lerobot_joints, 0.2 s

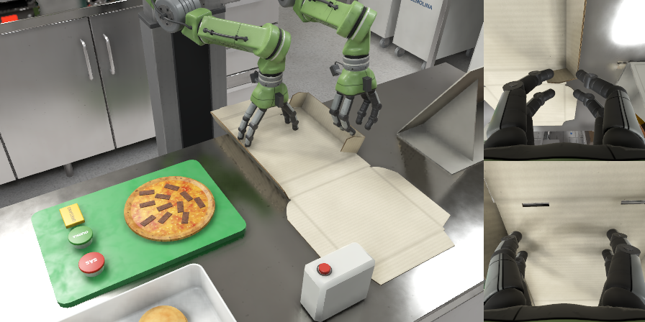R joints -21 -3 48 52 140 118 72, 495 -39 15, 1 0 -100, 1 100 0, 126, tips 19 -74 147, 18 74 147, -18 74 146, -18 -74 147. L joints -10 29 23 50 33 -110 -47, 663 105 85, 20 1 -98, 5 100 2, 33, tips 18 25 146, 18 -24 146, -18 -23 146, -18 23 146. Torso joints 825. Base. Camera 1381 -633 780, -67 39 -63, 50 87 0
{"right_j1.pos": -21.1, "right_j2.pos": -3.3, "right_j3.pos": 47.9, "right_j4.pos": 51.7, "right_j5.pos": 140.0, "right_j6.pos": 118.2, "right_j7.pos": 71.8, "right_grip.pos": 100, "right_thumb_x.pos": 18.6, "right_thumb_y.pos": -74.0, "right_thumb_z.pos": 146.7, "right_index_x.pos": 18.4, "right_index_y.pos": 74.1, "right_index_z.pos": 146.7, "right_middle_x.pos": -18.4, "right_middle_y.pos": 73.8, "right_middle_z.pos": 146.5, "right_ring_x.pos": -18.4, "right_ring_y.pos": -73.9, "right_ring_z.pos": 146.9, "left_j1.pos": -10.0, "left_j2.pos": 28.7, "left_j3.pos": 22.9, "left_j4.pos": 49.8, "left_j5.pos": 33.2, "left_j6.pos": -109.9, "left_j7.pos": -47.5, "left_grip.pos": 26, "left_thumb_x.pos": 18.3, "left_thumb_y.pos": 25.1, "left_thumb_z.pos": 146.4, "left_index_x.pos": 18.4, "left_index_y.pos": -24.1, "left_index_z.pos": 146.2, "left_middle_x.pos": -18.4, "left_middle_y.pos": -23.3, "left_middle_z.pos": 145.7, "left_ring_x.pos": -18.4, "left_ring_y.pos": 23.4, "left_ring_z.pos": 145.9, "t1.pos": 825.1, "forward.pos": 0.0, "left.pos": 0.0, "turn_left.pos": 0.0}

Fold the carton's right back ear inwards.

{"right_j1.pos": -21.0, "right_j2.pos": -3.1, "right_j3.pos": 47.2, "right_j4.pos": 51.5, "right_j5.pos": 140.8, "right_j6.pos": 117.2, "right_j7.pos": 72.0, "right_grip.pos": 93, "right_thumb_x.pos": 18.4, "right_thumb_y.pos": -70.5, "right_thumb_z.pos": 147.9, "right_index_x.pos": 18.4, "right_index_y.pos": 73.5, "right_index_z.pos": 146.4, "right_middle_x.pos": -18.4, "right_middle_y.pos": 70.3, "right_middle_z.pos": 147.7, "right_ring_x.pos": -18.4, "right_ring_y.pos": -69.2, "right_ring_z.pos": 148.3, "left_j1.pos": -11.3, "left_j2.pos": 26.6, "left_j3.pos": 25.5, "left_j4.pos": 49.6, "left_j5.pos": 36.8, "left_j6.pos": -116.5, "left_j7.pos": -46.5, "left_grip.pos": 53, "left_thumb_x.pos": 18.3, "left_thumb_y.pos": 43.1, "left_thumb_z.pos": 147.4, "left_index_x.pos": 18.4, "left_index_y.pos": -43.1, "left_index_z.pos": 147.1, "left_middle_x.pos": -18.4, "left_middle_y.pos": -43.3, "left_middle_z.pos": 146.7, "left_ring_x.pos": -18.4, "left_ring_y.pos": 42.4, "left_ring_z.pos": 146.9, "t1.pos": 824.7, "forward.pos": -0.1, "left.pos": 0.0, "turn_left.pos": 0.0}
